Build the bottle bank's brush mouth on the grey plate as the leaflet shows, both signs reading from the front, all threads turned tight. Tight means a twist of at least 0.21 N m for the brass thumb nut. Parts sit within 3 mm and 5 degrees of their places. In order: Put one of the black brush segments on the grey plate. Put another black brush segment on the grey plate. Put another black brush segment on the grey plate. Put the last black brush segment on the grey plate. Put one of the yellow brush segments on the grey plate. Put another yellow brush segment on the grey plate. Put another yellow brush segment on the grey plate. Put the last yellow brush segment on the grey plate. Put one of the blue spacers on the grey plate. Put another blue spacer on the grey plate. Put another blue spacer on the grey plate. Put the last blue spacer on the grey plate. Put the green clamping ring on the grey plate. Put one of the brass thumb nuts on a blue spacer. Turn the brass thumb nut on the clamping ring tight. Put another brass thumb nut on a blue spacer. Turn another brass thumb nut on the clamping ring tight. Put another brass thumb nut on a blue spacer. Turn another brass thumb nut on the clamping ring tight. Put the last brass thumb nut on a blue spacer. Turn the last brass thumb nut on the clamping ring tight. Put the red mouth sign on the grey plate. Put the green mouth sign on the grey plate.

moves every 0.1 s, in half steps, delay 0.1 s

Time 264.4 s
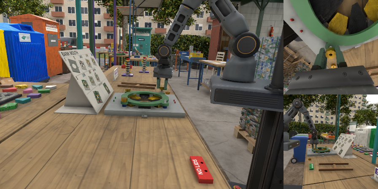C515 R531555499499600500404499527027e574431488

R500496500
hold
hold
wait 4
R500502500
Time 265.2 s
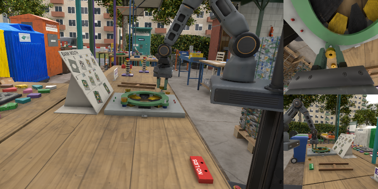C515 R531554499499600500404499527027e574431488

R500504503
hold
R500504500
R500506500
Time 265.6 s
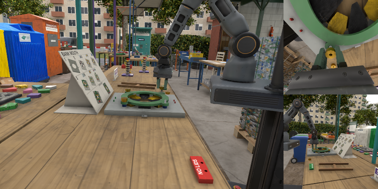C515 R531555499499600500404499527027e574432488

R500508500
R500508500
R500508500
R500508500
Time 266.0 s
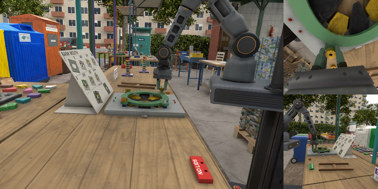C515 R531557499499600500404499527027e572433488

R500508500
R500508500
R500506500
R500500500
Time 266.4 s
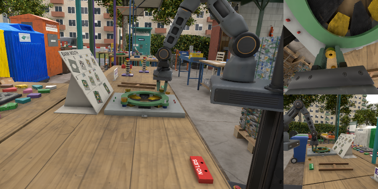C515 R532558499499600500404499527027e571434489

hold
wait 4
R500500500500548500500
R500500500500598500500
R500500500498612501500
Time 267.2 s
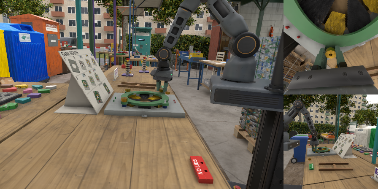C515 R532558499500600501420499560027e571434488

R500500500498614501500
R500500500498614501500
R500500500498614501500
R500500500498614501500
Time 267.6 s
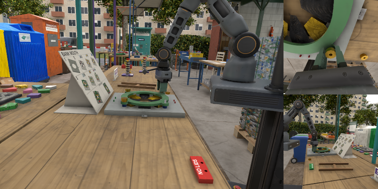C515 R532559499500600501494499600027e571434488

R500500500498616501500
R501500502498616501500
R501500502498614501500
R501500502498614501500
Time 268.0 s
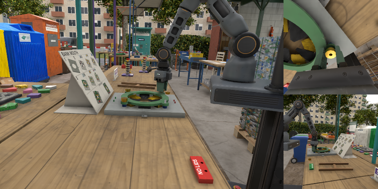C515 R532559499501600501572499569027e571434488

R501500502498616501500
R501500502498616501500
R501500502498614501500
R501500502498614501500
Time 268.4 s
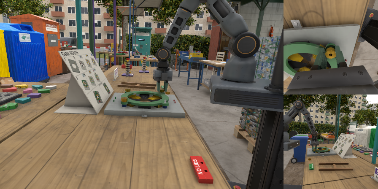C515 R532559499501600500598499478027e571434489

R501500502498614501500
R500500500498616501500
R500500500498616501500
R500500500498614501500
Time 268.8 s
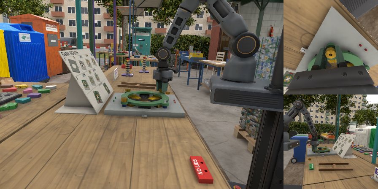C515 R532559499501600499555499416027e571434489

R500500500498608501511
R500500500498568501500
hold
hold
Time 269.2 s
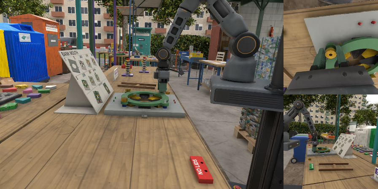C515 R532559499500600499506499400038e571434489

R500500500500500500500
hold
hold
R500500500500452500500
R500500500500404500500
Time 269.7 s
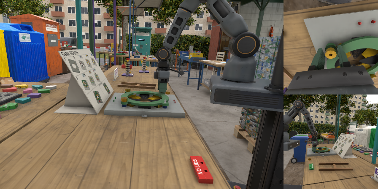C515 R532559499500600499520499402038e571434489

R500500500500388500500
R500500500500388500500
R500500500502388499500
R501500502503386500500
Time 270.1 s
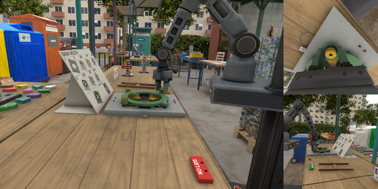C515 R532559499501600499587499451038e571434489

R501500502500386500500
R500500500500388500500
R500500500500388500500
R502500499500386500500
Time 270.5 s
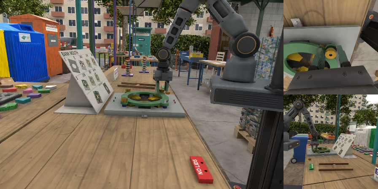C515 R532559499501600500594499534038e571434489

R500498500500386500500
R500500500502388499500
R500500500503388500500
R500500500500388500500
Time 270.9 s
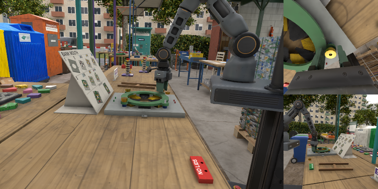C515 R532559499500600501525499597038e571434488

R498500501500388500500
R498500501500386500500
R500500500500386500500
R500500500501388502500
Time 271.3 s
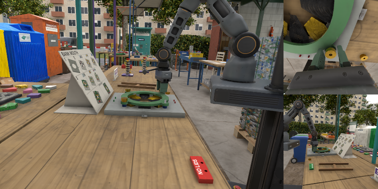C515 R532559499500600500451499587038e571434489

R500500500503388500500
R500500500502388499500
R500500500500386500500
R500500500500386500500
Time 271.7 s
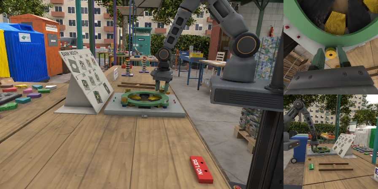C515 R531559499499600500402499520038e571434489

R500500500502388499500
R500500500503388500500
R500500500500386500500
R500498500500394500481
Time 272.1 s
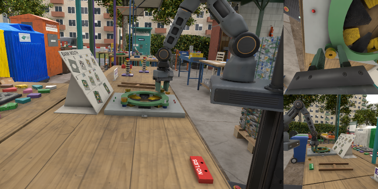C515 R532559499499600500421499439038e571434489

R500500500500436500500
R500500500500478500500
hold
hold
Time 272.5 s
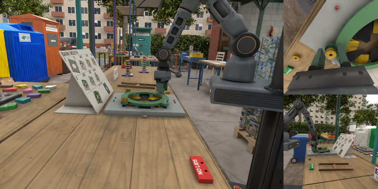C515 R532559499500600499442499419028e571434489

hold
hold
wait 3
R500500500500548500500
R500500500498596501500
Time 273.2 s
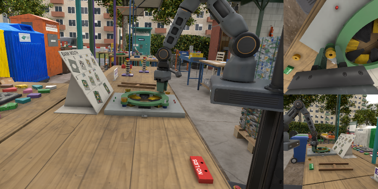C515 R532559499500600499438499422027e571434489

R500500500498612501500
R500500500498612501500
R500500500498612501500
R500500500498614501500
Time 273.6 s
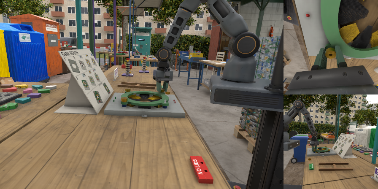C515 R532559499499600500400499495027e571434489

R500500500498612501500
R501500502498612501500
R501500502498614501500
R501500502498614501500
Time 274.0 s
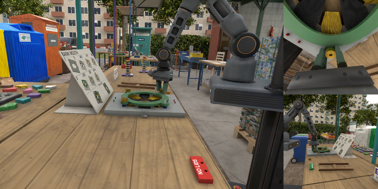C515 R531559499500600501431499572027e571434488

R501500502500612500500
R501500502500612500500
R501500502498614501500
R501500502498614501500
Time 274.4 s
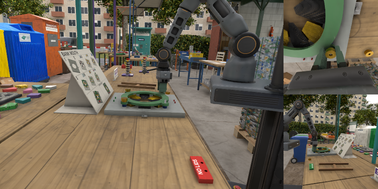C515 R531559499500600501509499600027e571434488

R501500502498614501500
R502500499498612501500
R502500499498612501500
R502500499498614501500
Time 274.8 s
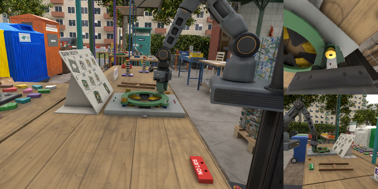C515 R532559499501600501582499558027e571434488

R502500499498614501500
R500500500498612501500
R500500500498612501500
R500500500498614501500
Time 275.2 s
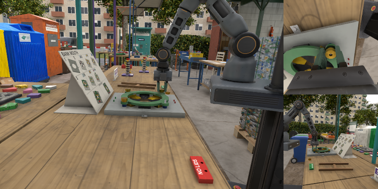C515 R532559499502600500597499476027e571434489

R500500500498614501500
R500500500498612501500
R500500500498614501500
R500500500498606501511
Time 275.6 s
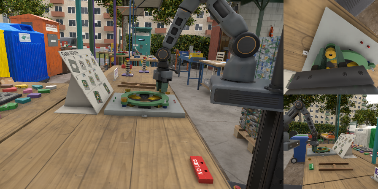C515 R532559499501600499534499406027e571434489

R500500500498564501500
R500500500498522501500
hold
hold
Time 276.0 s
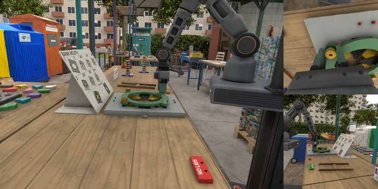C515 R532559499500600499506499400038e571434489

hold
hold
hold
R500500500500452500500
R500500500502404499500
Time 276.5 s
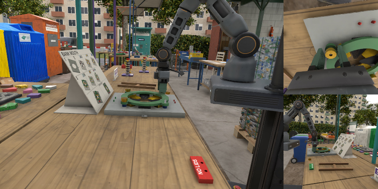C515 R532559499500600499511499401038e571434489

R500500500503388500500
R500500500500388500500
R501500502500386500500
R501500502500388500500
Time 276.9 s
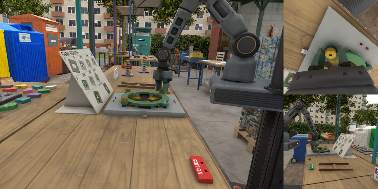C515 R532559499501600499587499452038e571434489

R502500499500388500500
R500500500502388499500
R500500500503386500500
R500500500500388500500
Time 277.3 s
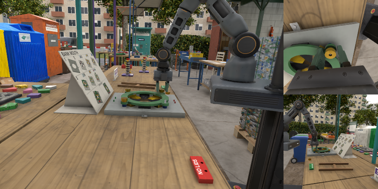C515 R532559499501600500597499524038e571434488

R500500500500388500500
R498500501500388500500
R500500500502388499500
R500500500502386499500
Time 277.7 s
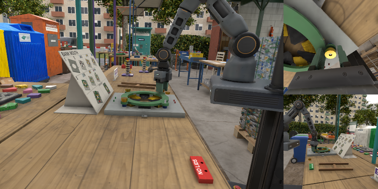C515 R532559499501600501535499594038e571434488

R500500500500386500500
R500498500500388500500
R500498500500388500500
R500500500500386500500
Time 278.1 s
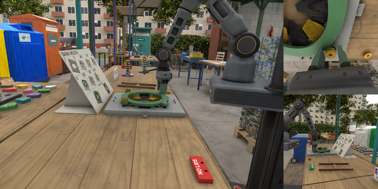C515 R532559499500600501462499592038e571434488

R498502501501386502500
R500500500501388502500
R500500500502388499500
R500500500502388499500
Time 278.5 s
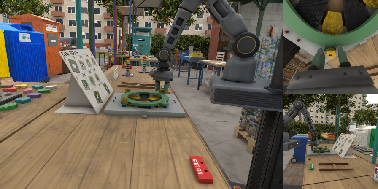C515 R532559499499600500405499531038e571434489

R500500500500388500500
R500500500500388500500
R500500500500386500500
R500500500501394502481
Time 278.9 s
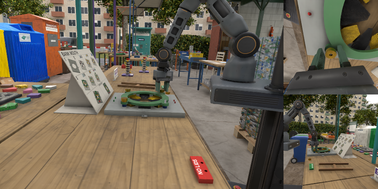C515 R532559499499600499414499448038e571434489

R500500500501434502500
hold
hold
hold
